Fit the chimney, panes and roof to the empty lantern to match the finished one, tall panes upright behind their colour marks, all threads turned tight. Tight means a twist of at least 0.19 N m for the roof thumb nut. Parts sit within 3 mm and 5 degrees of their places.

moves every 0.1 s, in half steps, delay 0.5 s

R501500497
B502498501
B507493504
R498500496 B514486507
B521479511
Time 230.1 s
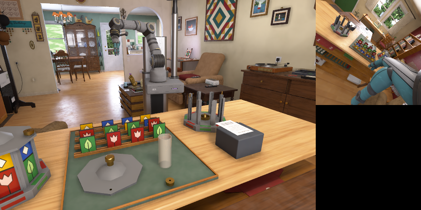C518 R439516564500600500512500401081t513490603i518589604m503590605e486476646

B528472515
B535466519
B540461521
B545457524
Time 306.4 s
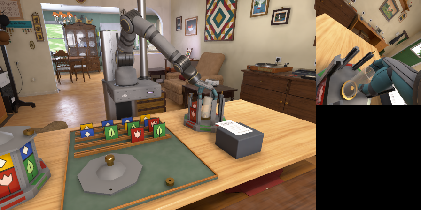C518 R562568462510599501598490481035t513517604i518566605m503564605e473477488

hold
hold
hold
hold
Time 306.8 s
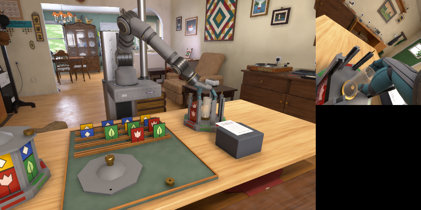C518 R561569462513599501597487481035t513517604i518566605m503564605e470478485

hold
R500500500
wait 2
R496502500
R493504499t501515497i499492499m501494499
R490506498t500505500i500497500m500498500
R487506497t500499500i500501500m500501500
Rt500499500m500501500
Rt500499500i500502500m500502500
Rt500498500i500503500m500502500
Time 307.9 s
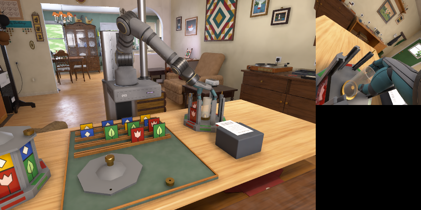C518 R561569462514599501597487481035t513517604i518566605m503564605e470479485

Rt500493500i500506500m500505500
Rt500492500i500506500m500507500
Ri499503500
hold
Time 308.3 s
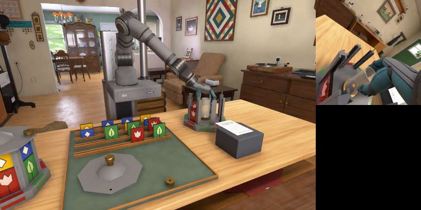C518 R560570461514599501597486481039t513515605i518567605m503565606e469479484

hold
R500490500
R500480500
R500458500
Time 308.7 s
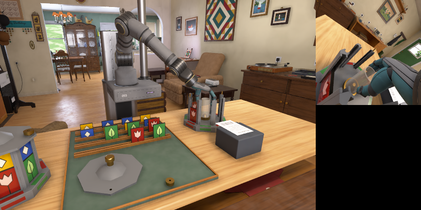C518 R560570461514599501597486481049t513509605i518572605m503570606e469479484

R497438499
R491418496500502500500
R480406492500506500500t500502500i500497500m500497500
R463412485501510502500t500508500i500491500m500491500e477444561
R441426476502516504500t500511500i500488500m500488500
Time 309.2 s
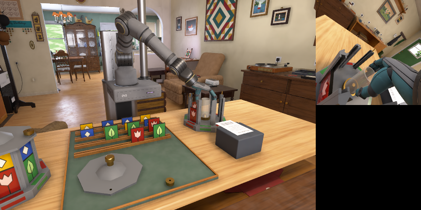C518 R560569461514599501597486480054t513506605i518573605m503573606e469479484

R414452463505524504500t500510500i500488500m500488500
R390474453505530504500t500510500i500489500m500489500
R373496446505536504500t500509500i500495500m500494500
R362508441503538505500t500504500i500496500m500496500
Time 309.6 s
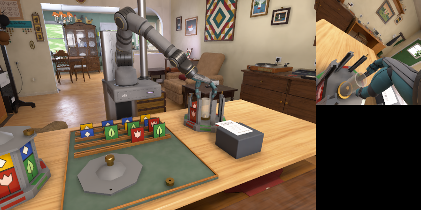C518 R559559461514599501597486480053t513506605i517573605m503572606e467472490

R356516439504540507500t500501499m500498499
R354520438504540507500t500506498i500495499m500497499
R352526439504540507500t500502500i500499500m500499500
R354528438504540507500t500505499i500497499m500499500
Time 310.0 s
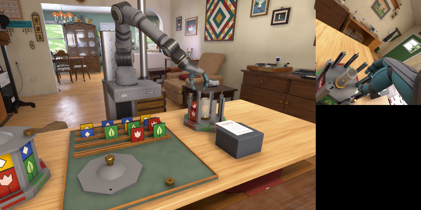C518 R548549456512599501594488469028t513518605i517559605m503559606e461465498

R354532440504540507500t500499500i500501500m500501500
R354532440504540507500t500499500m500501500
R354532440503540505500
R354532438501540506500
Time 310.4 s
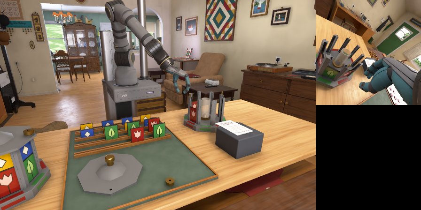C518 R527551447510600500586492450019t513523604i517554605m503554605e453462503

R354532440501540506500
R356532439501540506500
R360532442501540506500
R366530445501538506500
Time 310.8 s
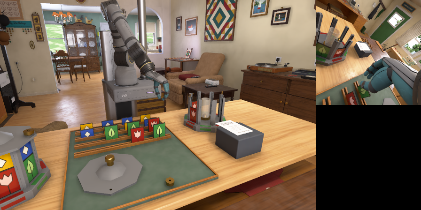C518 R505556437507600500574495433016t513525604i517553605m503554605e447462504

R382526450501534506500
R400524459500528504500
R427528468500520504500
R449534479499514503500
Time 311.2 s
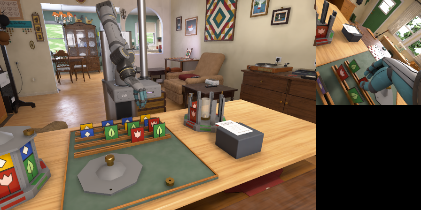C518 R483560428504600500559498419017t513525604i517554605m503555605e441464503

R471534488499508503500
R488532495
R496522497
hold
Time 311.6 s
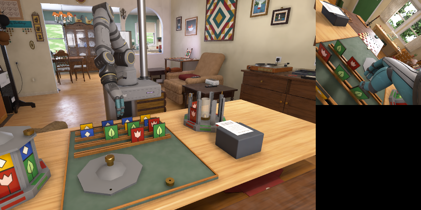C518 R464565420501600500543500410017t513525604i517554605m503555605e438466500

hold
hold
R500500500
hold
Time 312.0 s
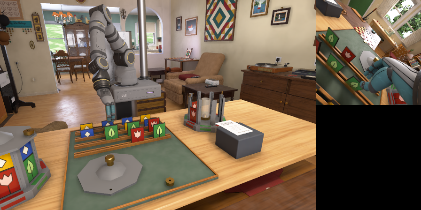C518 R457570417500600500537500407017t513525604i517554605m503555605e436469496

hold
R500506500
R500512500t500501500i500499500m500497500
R500524500t500504500i500497500m500495500
R500532500
R500534500i500496500m500495500
R499528498t500503500i500496500m500495500
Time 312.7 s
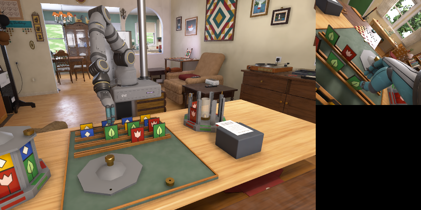C518 R457572417500600500537500407017t513525604i517554605m503555605e435470496

R499518498t500503500i500496500m500495500
Rt500503500i500496500m500495500
Rt500503500i500496500m500495500
Rt500499500i500496500m500500499
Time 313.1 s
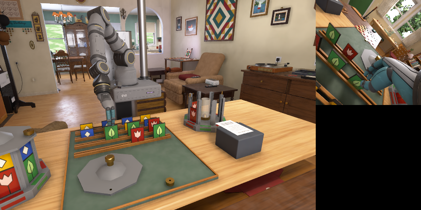C518 R457574417500600500537500407011t513527604i517552605m503551605e434472494

Ri500496500m500501499
Rt500504499i500499499m500497499
Rt501510497i500497498m500495499
Rt501514495i500495497m500494498
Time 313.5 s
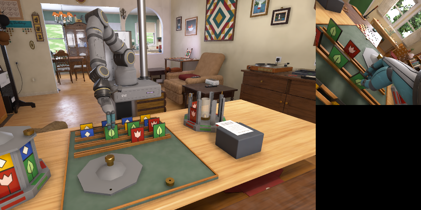C518 R457578417500600500537500407004t513530604i517547605m503545606e432474492

Rt501513496
R500492500t501512496
R500482500
R500462500t501511496m501494497
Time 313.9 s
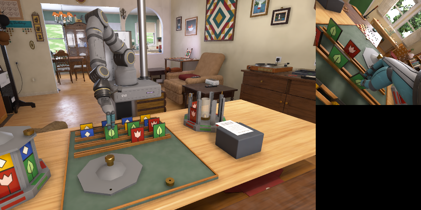C518 R457578417500600500537500407003t513529604i518544605m503545605e432474492

R503442501
R507418501
R513402504500502500500
R531398509500504500500
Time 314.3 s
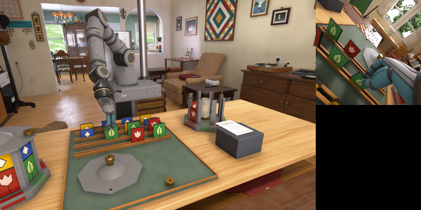C518 R457578417500600500537500407000t513531604i518544605m503544606e432474492

R553406516500508500500
R582422523500512500500
R608438530500514500500
R626452539500518500500
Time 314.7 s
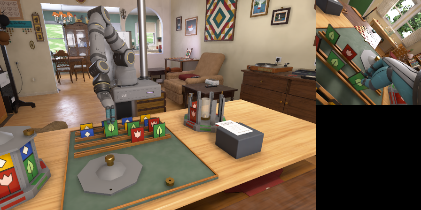C518 R457571417500600500537500407000t513531604i518545605m503543605e435470496

R636458542498518501500
R641460547497520499500
R644460552497520499500
R641460556499520498500
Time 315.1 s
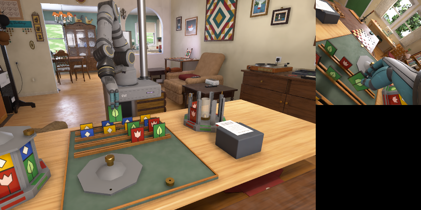C518 R464556419500600500534500406000t514531604i518545605m503543605e446462504

R640460558497520499500
R638458562497522499500
R637458565497522499500
R634458568498522501500
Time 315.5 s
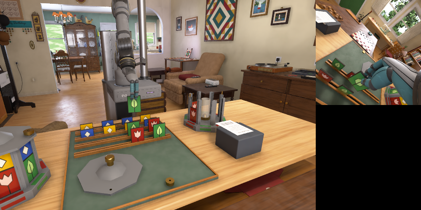C518 R483550425499600500525500403000t514531604i518545605m503543605e460458513

R630462573498520501500
R627468581498520501500
R623474587499520498500
R622480593499520498500
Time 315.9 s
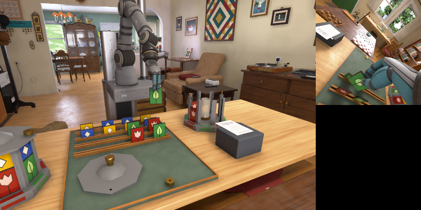C518 R504544434499600499515499401000t514531604i518545605m503543605e466457520

R619488596499520498500
R616494600500520500500
R614498599498520501500
R607498595498520501500
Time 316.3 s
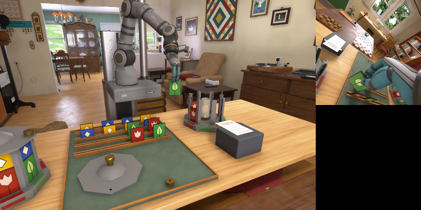C518 R524538445498600498504498400000t514531604i518545605m503543605e471458522

R597500588500518500500t499510497i499494498m501494497
R580502573499516498500
R564506559500512500500
R545516540
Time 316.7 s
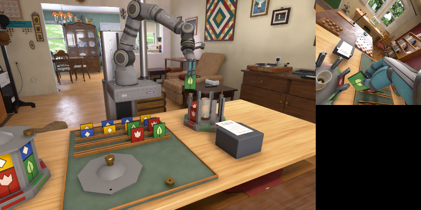C518 R543535460498600498493497400000t514531604i518545605m503543605e479460524

R529528526500504500500
R514534513
R505532504
R500522500
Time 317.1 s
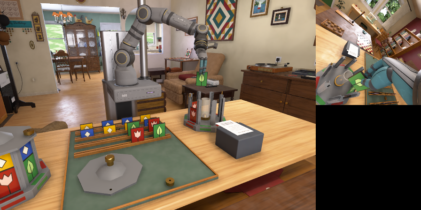C518 R558535474498600497483497402000t513531604i518545605m504543605e490465526

hold
hold
hold
hold
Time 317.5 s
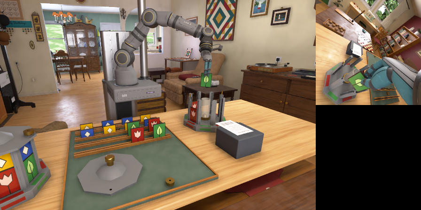C518 R564539480497600497480496402000t513531604i518545605m504543605e496469527

R497500499501494497500
R496504497503486496500
R496506497503480496500
R495508496503480496500
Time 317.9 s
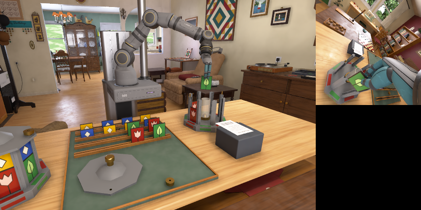C518 R565542480498600497480496402000t513531604i518545605m504543605e496470527

R497508495504484498500
R498510496
R496512497502496499500
R499512498
R497512499
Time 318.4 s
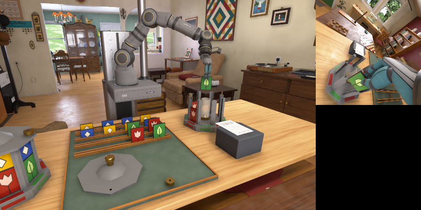C518 R564542480499600497485497401000t513531604i518545605m504543605e495469527

R499510498
R497508499
hold
hold
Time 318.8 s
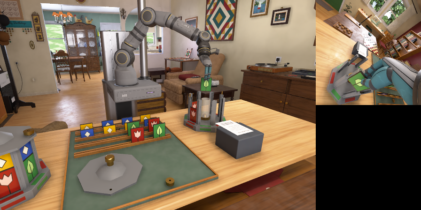C518 R564544480500600499491499400000t513531604i518545605m504543605e494468527

hold
R499506498
R499514498
R499530498
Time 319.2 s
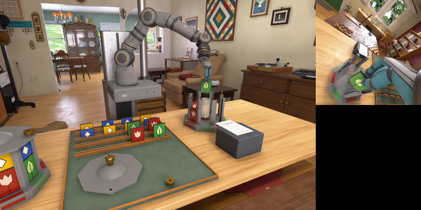C518 R564546480500600499491499400000t513531604i518545605m504543605e494468527

R499546498
R497568499
R497584499
R497594499m500493496
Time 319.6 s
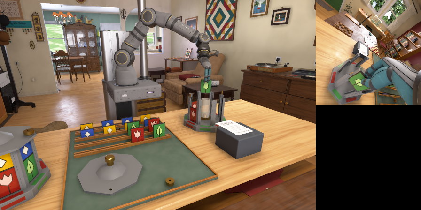C518 R564546480500600499491499400000t513531604i518545605m504543605e494468527

R496594497
R497582499
R499568498t500508497i500496498m500495497
R499550498t500503499i500499499m500498499
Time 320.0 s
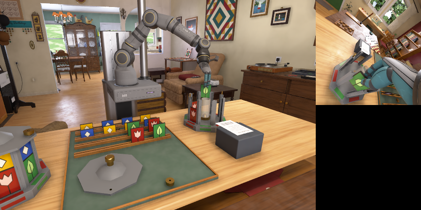C518 R564554480500600499491499400000t513531604i518545605m504543605e497470526

R499534498t500499500i500501500m500501500
R499520498t500499500i500501500m500502500
Rt500498500i500502500m500502500
Rt500498500i500503500m500502500
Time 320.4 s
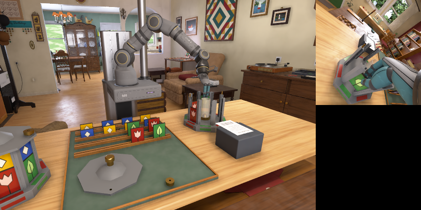C518 R564568480500600499491499400000t513531604i518545605m503543605e502475526

Rt500494500i500506500m501507500
Ri500507500m501509500
Rt500497500
hold
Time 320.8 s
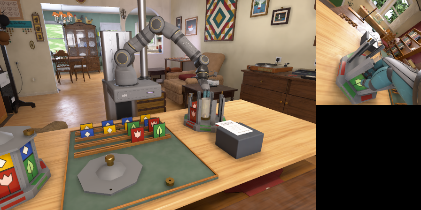C518 R564574479500600499491499400004t513529604i518546605m503545605e505478526

R497498499
R497490499
R497480499
R499462498
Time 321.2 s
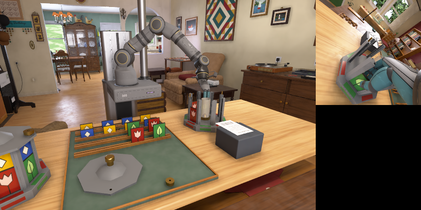C518 R564574479500600499491499400015t513524604i518552605m504552605e505479526

R499444498
R499422498
R499406498
R497404499
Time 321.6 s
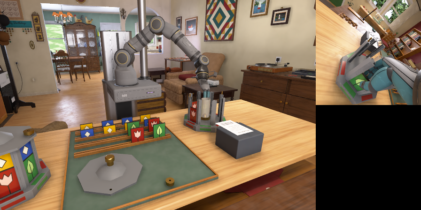C518 R564573479500600499491499400018t513524604i518554605m504554605e505478526

R497414499
R497434499
R499452498
R499472498
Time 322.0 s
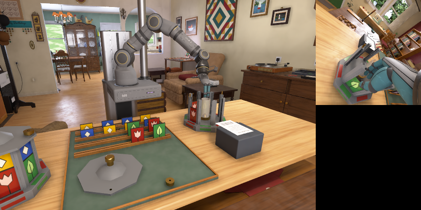C518 R564565479500600499491499400018t513524604i518554605m504554605e502475526

hold
hold
hold
hold
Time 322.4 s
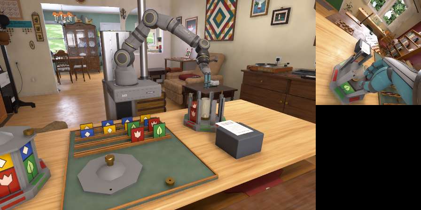C518 R564552480500600499491499400018t513524604i518554605m504554605e497470527

B499503500
B497513500
B495528501
B493543501
B490554502
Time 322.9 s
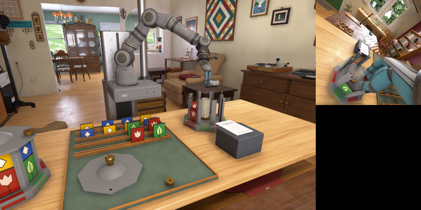C518 R564550480500600499491499400018t513524604i518554605m504554605e496469527

B489560501
B488562502
B489560501
B490554501
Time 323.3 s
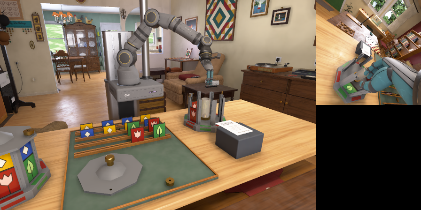C518 R570550483501600499492499400018t513524604i518554605m504554605e500469529

B492543501
B495530501
B498515501
hold
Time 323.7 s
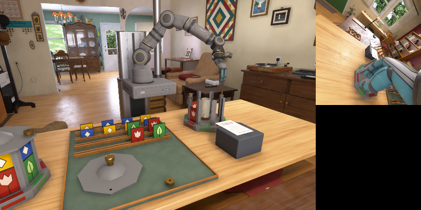C518 R591550498500600499492499400018t513524604i518554605m504554605e520469542

hold
hold
hold
hold
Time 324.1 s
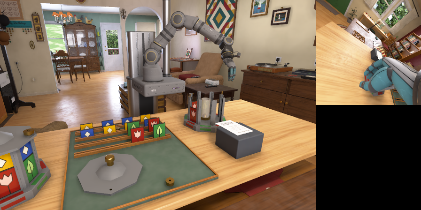C518 R605550507500600499492499400018t513524604i518554605m504554605e535469553

hold
hold
R492500493
R484500486500498500500
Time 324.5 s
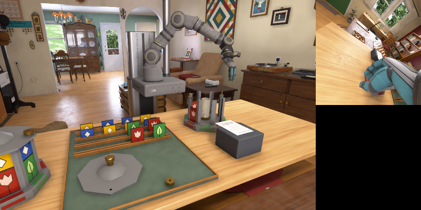C518 R605550507500600499492499400018t513524604i518554605m504554605e536469553

R467498474500496500500
R451498462500494500500
R431498448500494500500
R414498434500492500500
R396498421500490500500
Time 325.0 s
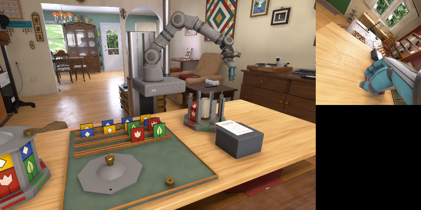C518 R605550507500600499492499400018t513524604i518554605m504554605e536469553

R385498413500488500500
R376498406502488499500
R375498405503486501500
R372498404501486502500
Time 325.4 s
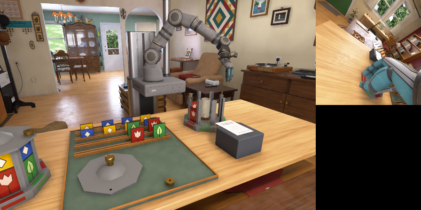C518 R598550501500600499495499400018t513524604i518554605m504554605e532466552

R372498404501486502500
R373498406500488500500
R375498405500488500500
R375498405500488500500
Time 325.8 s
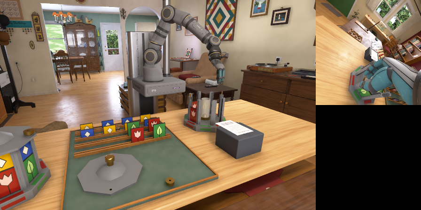C518 R581550488501600499501499400018t513524604i518554605m504554605e523461550

R374500403500488500500
R374502403500488500500
R373504401500486500500
R374510403498486501500
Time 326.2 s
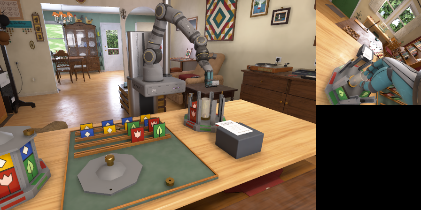C518 R562550473500600500509500400018t513524604i518554605m504554605e514459547

R373516401498486501500
R372524404498486501500
R372530404500488500500
R373536406499488498500
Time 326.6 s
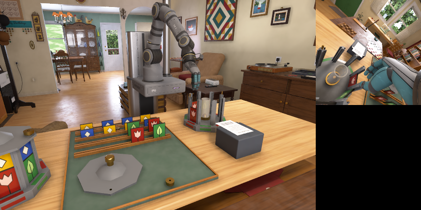C518 R543550458500600501515500401018t513524604i518554605m504554605e509458543

R374538407499488498500
R376540406499488498500
R376540408500488500500
R380538411498488501500
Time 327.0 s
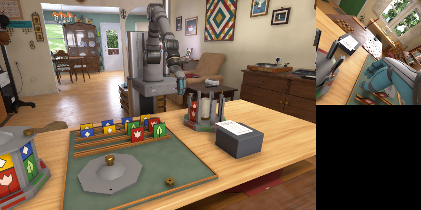C518 R525553444500600500522500403018t513524604i518554605m504554605e502461533

R386538417498488501500
R399534426498490501500
R414530438500492500500
R439532455500494500500
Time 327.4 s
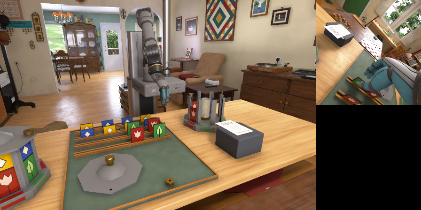C518 R507558429500600501529501404018t513524604i518554605m504554605e488469520

R459536469
R478538484
R491532491
R496522497
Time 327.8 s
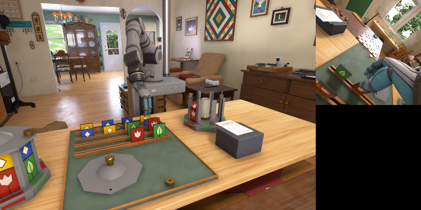C518 R490564416500600501535501406018t513524604i518554605m504554605e476481511

hold
hold
hold
hold
